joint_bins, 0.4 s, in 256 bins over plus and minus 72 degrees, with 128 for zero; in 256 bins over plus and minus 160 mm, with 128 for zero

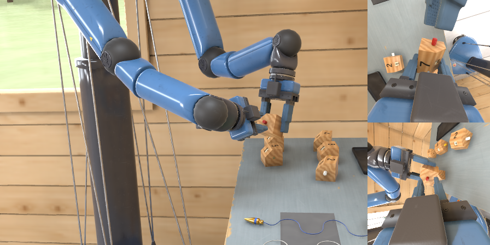R joints -8 40 38 68 -94 -42, 576 67 172, -28 90 -34, 54 -15 -83, 28. L joints 1 16 95 20 -104 -66, 549 145 138, 11 -34 -94, -95 -31 1, 51. Torso joints 739. Camera 1561 -844 557, -79 55 -27, 58 81 -6

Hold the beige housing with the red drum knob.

128 126 132 128 128 188 71 123 131 127 116 122 131 114 128
